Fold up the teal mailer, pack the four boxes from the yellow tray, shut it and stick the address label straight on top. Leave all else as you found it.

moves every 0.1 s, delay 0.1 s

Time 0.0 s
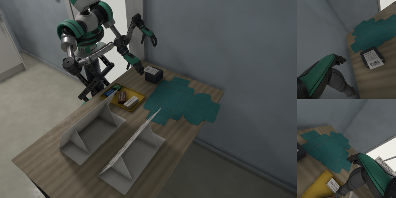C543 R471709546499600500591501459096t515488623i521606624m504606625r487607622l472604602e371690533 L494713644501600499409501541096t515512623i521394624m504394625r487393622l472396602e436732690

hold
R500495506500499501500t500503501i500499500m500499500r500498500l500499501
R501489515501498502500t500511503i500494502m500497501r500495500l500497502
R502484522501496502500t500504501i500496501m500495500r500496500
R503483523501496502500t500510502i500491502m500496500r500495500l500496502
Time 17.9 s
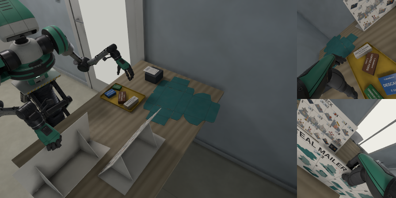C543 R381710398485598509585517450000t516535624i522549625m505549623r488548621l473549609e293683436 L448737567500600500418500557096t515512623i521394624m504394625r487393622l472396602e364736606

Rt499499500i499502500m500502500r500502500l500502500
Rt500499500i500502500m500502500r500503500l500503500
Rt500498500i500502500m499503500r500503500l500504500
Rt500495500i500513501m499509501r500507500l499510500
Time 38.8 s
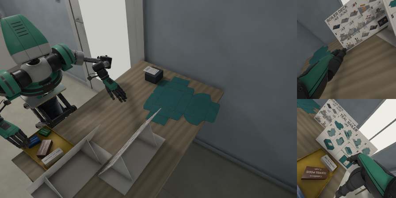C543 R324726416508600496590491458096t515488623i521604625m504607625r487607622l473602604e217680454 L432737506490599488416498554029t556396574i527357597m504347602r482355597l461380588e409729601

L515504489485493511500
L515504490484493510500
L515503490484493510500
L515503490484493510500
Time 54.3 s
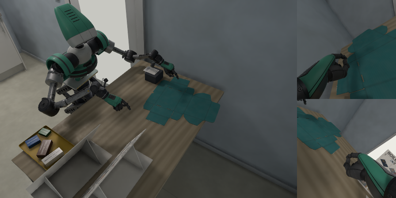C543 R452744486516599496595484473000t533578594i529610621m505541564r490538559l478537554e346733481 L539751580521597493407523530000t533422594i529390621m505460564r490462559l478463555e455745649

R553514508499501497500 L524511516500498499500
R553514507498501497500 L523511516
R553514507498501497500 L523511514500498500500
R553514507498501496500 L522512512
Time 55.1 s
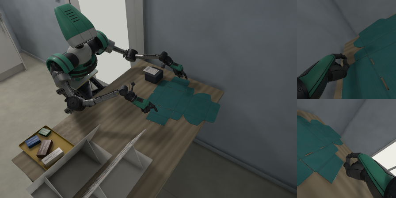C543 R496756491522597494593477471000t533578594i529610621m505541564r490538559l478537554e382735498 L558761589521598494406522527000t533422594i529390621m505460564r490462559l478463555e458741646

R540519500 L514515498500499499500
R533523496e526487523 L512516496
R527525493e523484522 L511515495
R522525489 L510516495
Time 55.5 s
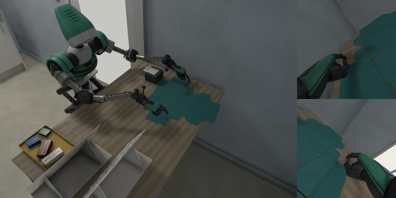C543 R512767490523597493592476470000t533578594i529610621m505541564r490538559l478537554e394730508 L564769588522597494406522527000t533422594i529390621m505460564r490462559l478463555e459739641

R516521491 L509512495
R508512494 L505507498
hold
R500499498
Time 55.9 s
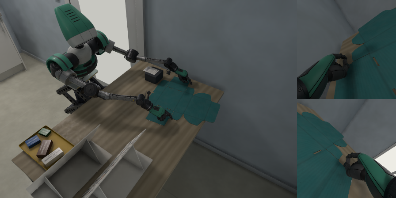C543 R517773488524597493592475470000t533578594i529610621m505541564r490538559l478537554e400726515 L567772586522597494406523527000t533422594i529390621m505460564r490462559l478463555e459737637

hold
hold
hold
hold
R500499500 L500499501
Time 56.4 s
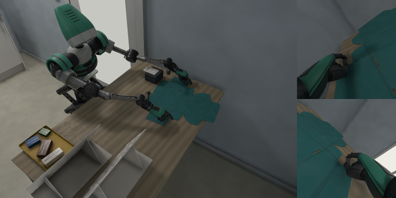C543 R517772487524597492592475470000t533578594i529610621m505541564r490538559l478537554e400726516 L567772587522597494406523527000t533422594i529390621m505460564r490462559l478463555e459737637

hold
hold
R500500500
hold
hold
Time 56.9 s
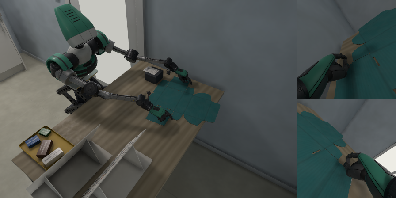C543 R517772487524597492592475470000t533578594i529610621m505541564r490538559l478537554e401726516 L567772587522597494406523527000t533422594i529390621m505460564r490462559l478463555e459737637

R500503500 L500503500
R500508501 L500508500
R500511501 L500512500
R499512500 L499512500
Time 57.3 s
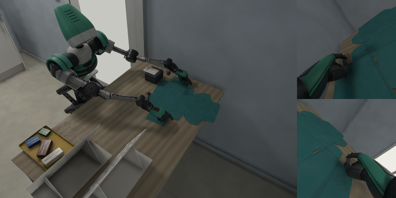C543 R517775487524597492592475470000t533578594i529610621m505541564r490538559l478537554e401726517 L567775587522597494406523527000t533422594i529390621m505460564r490462559l478463555e459738637

R499507500 L499507500
R499503500
Li500502501
R501501500
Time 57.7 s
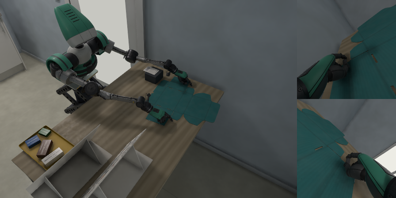C543 R517777487524597492592475470000t533578594i529610621m505541564r490538559l478537554e401726518 L567776587523597494407524526000t533422594i529388621m505460564r490462559l478463555e458738637

Li500503501
Li500503501
Li500503501
R500502500
R500504500 Li500504502
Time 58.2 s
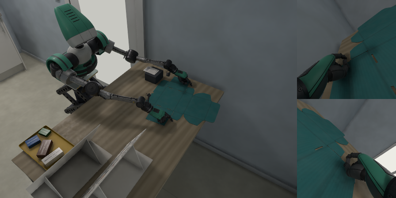C543 R517778488524597492592475470000t533578594i529610621m505541564r490538559l478537554e402726518 L567776587523597493407524526000t533422594i529389621m505460564r490462559l478463555e458739637

hold
hold
R500502499500500500500
Ri500499500 L500503500
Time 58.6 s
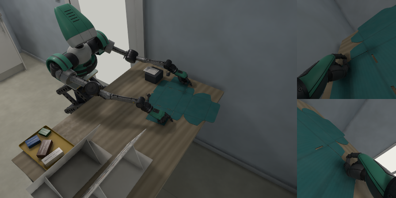C543 R517778488525597492592474470000t533578594i529611621m505541564r490538559l478537554e402726519 L567776587523597493407524526000t533422594i529389621m505460564r490462559l478463555e458738637

hold
R500503500
R500505500i500498501
hold
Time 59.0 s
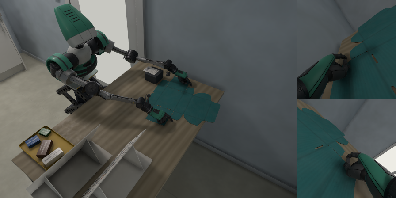C543 R517778487525596492592473471000t533578594i529611621m505541564r490538559l478537554e402726519 L567776587523597493407524526000t533422594i529389621m505460564r490462559l478463555e458738637

hold
R500504500 Li500504501
Ri500497501
Ri500496502 Li500505501
hold
R498502506 L494502498
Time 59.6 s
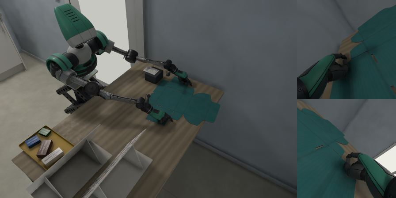C543 R517778487526596492592473470000t533578594i529611621m505541564r490538559l478537554e402727519 L567776587523597493407524526000t533422594i529389621m505460564r490462559l478463555e458738637

R495501512 L488501496i500505502
R494501516 L485501495i500506502
R494501514i501495501 L485501495
R492501504 L487502491i500505502
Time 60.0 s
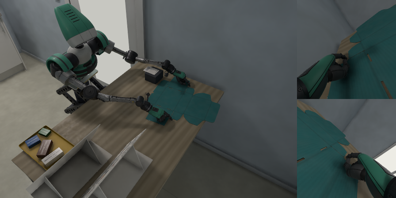C543 R515778492525596492592473470000t533578594i529611621m505541564r490538559l478537554e397732514 L562776585523597494407524526000t533422594i529391621m505460564r490462559l478463555e456743640

R490501492 L489502486501501502500i500504502
R488501482 L489502480501502502500
R487502478i499496501 L488503478501503502500i501504501
R486502476 L488503476i501503501
